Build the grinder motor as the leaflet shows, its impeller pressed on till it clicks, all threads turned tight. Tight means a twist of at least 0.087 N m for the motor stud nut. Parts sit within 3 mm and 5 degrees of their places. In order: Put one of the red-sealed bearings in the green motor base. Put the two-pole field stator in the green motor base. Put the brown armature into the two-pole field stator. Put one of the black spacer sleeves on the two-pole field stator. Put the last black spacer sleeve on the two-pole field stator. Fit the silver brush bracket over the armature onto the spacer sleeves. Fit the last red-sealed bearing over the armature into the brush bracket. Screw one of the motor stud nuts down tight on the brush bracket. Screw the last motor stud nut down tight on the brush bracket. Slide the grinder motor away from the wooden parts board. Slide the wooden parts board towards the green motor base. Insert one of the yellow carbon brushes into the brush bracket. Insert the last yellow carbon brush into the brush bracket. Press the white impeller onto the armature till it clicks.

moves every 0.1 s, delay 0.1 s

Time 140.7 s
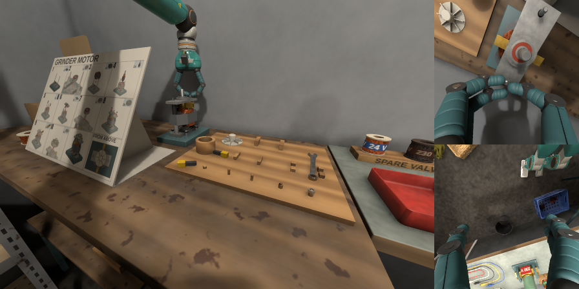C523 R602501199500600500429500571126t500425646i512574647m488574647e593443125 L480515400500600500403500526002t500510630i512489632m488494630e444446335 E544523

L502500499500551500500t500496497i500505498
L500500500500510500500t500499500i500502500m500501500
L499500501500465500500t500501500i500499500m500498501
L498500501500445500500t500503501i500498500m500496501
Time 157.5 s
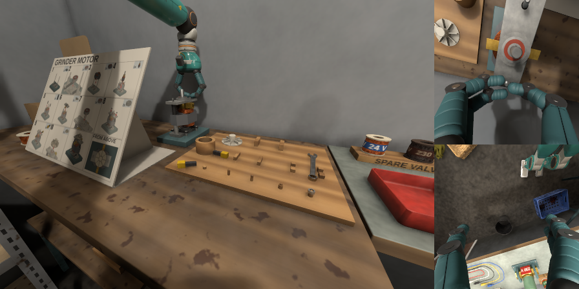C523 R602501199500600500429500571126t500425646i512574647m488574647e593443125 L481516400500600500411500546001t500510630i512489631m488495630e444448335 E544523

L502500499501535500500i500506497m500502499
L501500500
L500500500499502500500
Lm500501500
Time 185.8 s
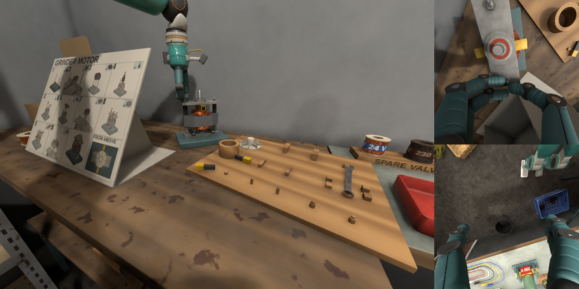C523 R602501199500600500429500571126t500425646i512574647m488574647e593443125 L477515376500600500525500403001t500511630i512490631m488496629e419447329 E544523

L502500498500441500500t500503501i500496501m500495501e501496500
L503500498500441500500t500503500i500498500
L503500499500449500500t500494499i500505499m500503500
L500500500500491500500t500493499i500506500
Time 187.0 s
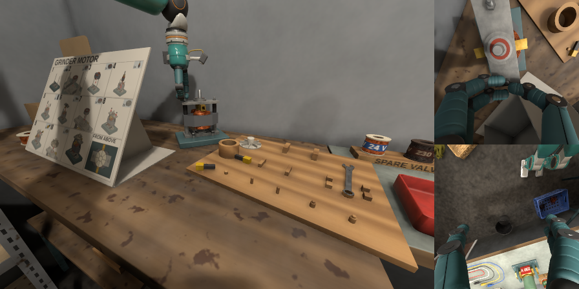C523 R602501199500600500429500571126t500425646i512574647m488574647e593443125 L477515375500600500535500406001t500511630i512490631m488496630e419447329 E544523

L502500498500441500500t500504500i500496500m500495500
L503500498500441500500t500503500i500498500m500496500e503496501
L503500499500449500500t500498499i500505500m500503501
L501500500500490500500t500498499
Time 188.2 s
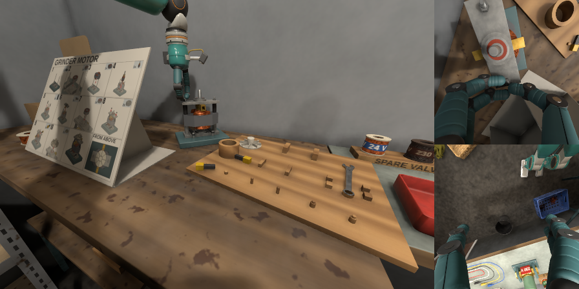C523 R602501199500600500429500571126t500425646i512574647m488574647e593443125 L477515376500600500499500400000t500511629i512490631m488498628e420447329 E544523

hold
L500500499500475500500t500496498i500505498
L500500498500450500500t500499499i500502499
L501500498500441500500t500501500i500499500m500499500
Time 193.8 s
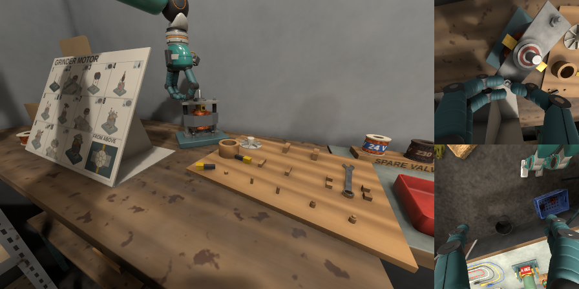C523 R602501199500600500429500571126t500425646i512574647m488574647e593443125 L478515375500600500590500457008t500515630i512487631m488493630e420446329 E544523

L498501501500535500500i500506499m500503500e500499500
L497501501500555500500t500499499i500502499m500501499
L497501502500559501500t500497498i500503498m500501499
L498501502500559501500t500496496i500505496m500502498
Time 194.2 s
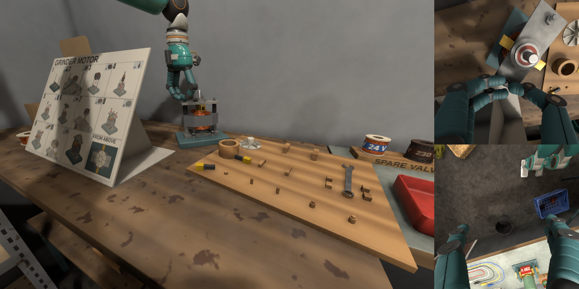C523 R602501199500600500429500571126t500425646i512574647m488574647e593443125 L478515375500600500559500419001t500511630i512490632m488496630e420447329 E544523

L499500502500551500500t500496497i500504497
L499500501500510499500t500499499i500502499m500501500
L500500499500465500500t500501500i500500501m500498501e500496499
L501500498500445500500t500503500i500498500m500496501
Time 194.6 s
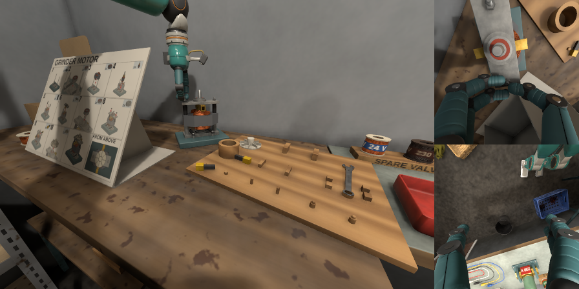C523 R602501199500600500429500571126t500425646i512574647m488574647e593443125 L477515376500600500525500403000t500511630i512490631m488497629e420447329 E544523

L502500498500442500500t500504501i500496501m500495501
L502501498500441500500t500502500i500497500m500493500
L503500499500448500500t500494500i500506499m500502501
L501500500500490500500i500507499
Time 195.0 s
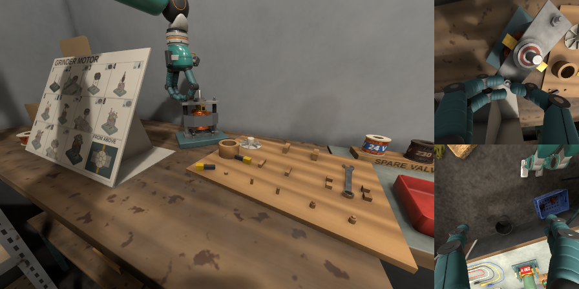C523 R602501199500600500429500571126t500425646i512574647m488574647e593443125 L478516375500600500590500457008t500514630i512487632m488492630e420446329 E544523

L499500501500535500500e499497499
L497500502500556500500t500499498i500502498m500500499
L497501502500559500500t500497497i500504497m500500498
L498501503500559500500t500495496i500506496m500501498
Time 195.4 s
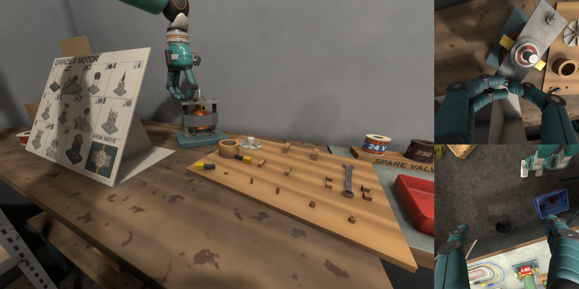C523 R602501199500600500429500571126t500425646i512574647m488574647e593443125 L478515375500600500549500413001t500511630i512490632m488495630e420446329 E544523

L498500503500555500500m500502498
L499500502500535500500
L499500501500512500500
hold
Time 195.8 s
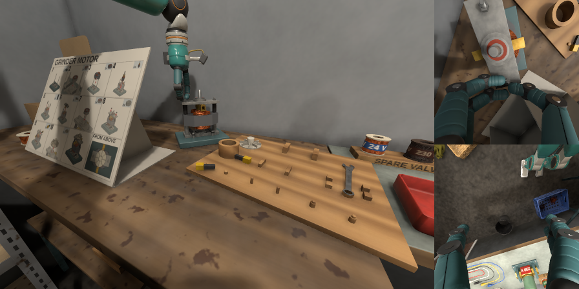C523 R602501199500600500429500571126t500425646i512574647m488574647e593443125 L477515376500600500498500400000t500511630i512490632m488497628e420447329 E544523

hold
L500500499500475500500t500496497i500504497
L500500498500450500500t500499499i500502499e501496500
L501500498500441500500t500501500i500499500m500499500
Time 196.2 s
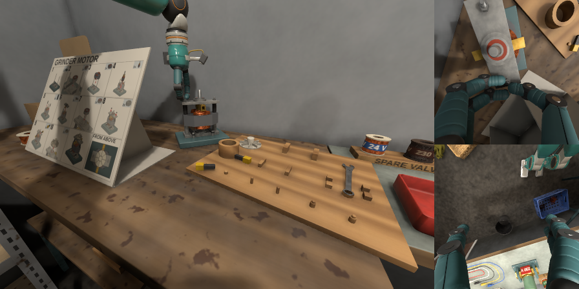C523 R602501199500600500429500571126t500425646i512574647m488574647e593443125 L478515376500600500524500403000t500511630i512490631m488497628e420446329 E544523

L502500498500440500500t500502500i500497500m500497500
L502501498500441500500t500503500i500496500m500496500
L502501499500450500500t500499499i500506499m500500502
L500500500500491500500i500506499
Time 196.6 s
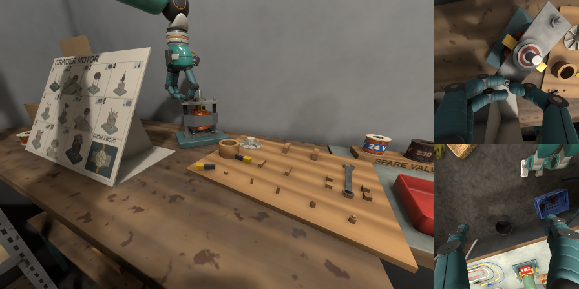C523 R602501199500600500429500571126t500425646i512574647m488574647e593443125 L478515375500600500590500457005t500513630i512487631m488494628e420446329 E544523

L499500501500535500500t500498500m500502502e500499500
L498500501500555500500t500498500i500501499m500499501
L498500502500559500500t500496498i500503498m500500499
L499500502500559500500t500495497i500505497m500501498
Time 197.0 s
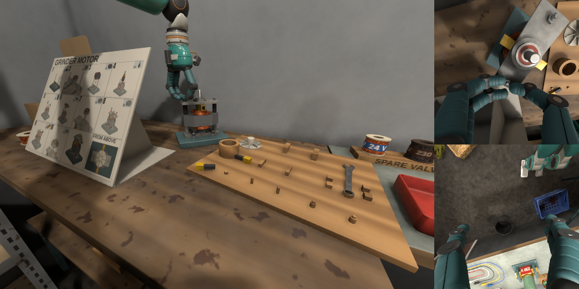C523 R602501199500600500429500571126t500425646i512574647m488574647e593443125 L478515375500600500559500419002t500512630i512490632m488495631e419447329 E544523

L499500502500551500500i500504497e500499500
L500500500500509500500t500499499i500502499m500500501
L500500498500465500500t500501500i500499500m500498502
L501500498500445500500t500503500i500498500m500497501
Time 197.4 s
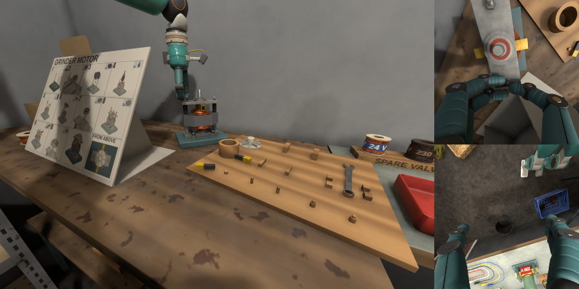C523 R602501199500600500429500571126t500425646i512574647m488574647e593443125 L478515376500600500525500403002t500511630i512490632m488496630e419446329 E544523

L501501498500441500500t500504500i500497500m500496500
L502500498500441500500t500502500m500494500e501497500
L503500499500449500500t500494500i500506499m500503500
L501500500500491500500i500506499
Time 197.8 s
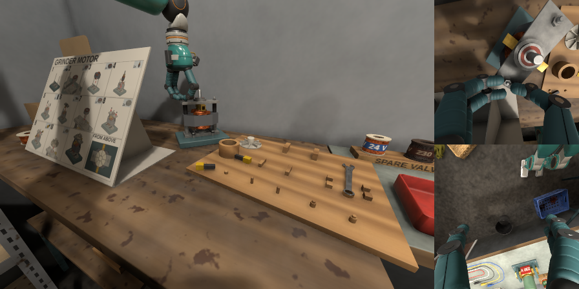C523 R602501199500600500429500571126t500425646i512574647m488574647e593443125 L478515375500600500590500457008t500514630i512487631m488491630e420446329 E544523

L498500501500535500500i500506499m500505500
L497500502500555500500t500499498i500502498m500499499
L497501502500559500500t500497497i500504497m500499499e499500500
L498501502500559500500t500495496i500505496m500501499
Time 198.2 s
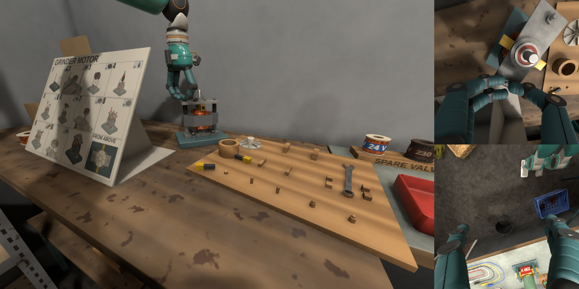C523 R602501199500600500429500571126t500425646i512574647m488574647e593443125 L478515375500600500559500419002t500511630i512490632m488495630e419446329 E544523

L499500502500551500500t500496497i500504497
L499500501500509500500t500499499i500502499m500501500
L500500499500465500500t500501500i500499500m500498500
L501500498500445500500t500503501i500497501m500496501e500495499
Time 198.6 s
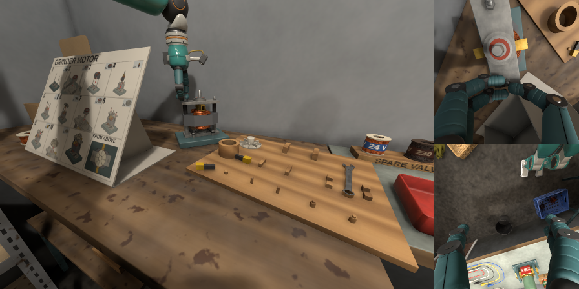C523 R602501199500600500429500571126t500425646i512574647m488574647e593443125 L478515376500600500535500406002t500511630i512490631m488495629e419447329 E544523

L502500498500441500500t500504501i500496501
L503500498500441500500m500497500
L503501499500448500500t500494499i500506499m500503501
L501500500500491500500
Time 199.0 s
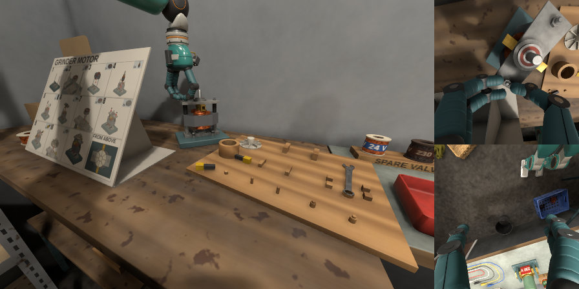C523 R602501199500600500429500571126t500425646i512574647m488574647e593443125 L478515375500600500590500457008t500515631i512487632m488492630e420446329 E544523

L498499501500535500500
L497500501500555500500t500499499i500502499m500500499
L497501502500558500500t500497497i500504497m500500499e500499500
L498501503500560500500t500495496i500505496m500502498
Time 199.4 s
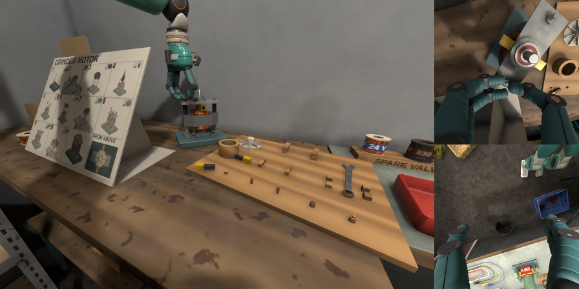C523 R602501199500600500429500571126t500425646i512574647m488574647e593443125 L478515375500600500559500419001t500511631i512490632m488495630e419446329 E544523

L499500502500552500500t500496497i500504497
L499500500500509500500t500498499i500501499m500501500
L500500499500465500500t500501501i500499501m500498501
L501500498500445500500t500503501i500498501m500496501
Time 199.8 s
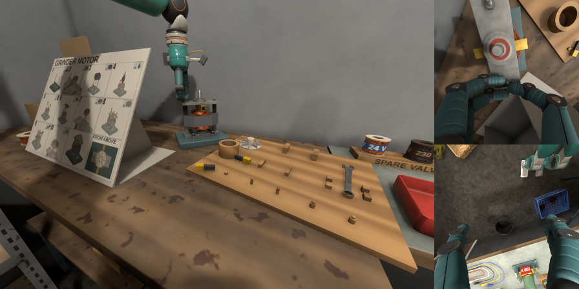C523 R602502199500600500429500571126t500425646i512574647m488574647e593443125 L477516375500600500525500403001t500511630i512490631m488497629e419447329 E544523

L502500498500441500500t500504501i500496501m500495501
L503500498500440500500t500503500i500497500e502495500
L503500499500449500500t500494499i500507499m500503501
L501500500500490500500i500507498m500504500
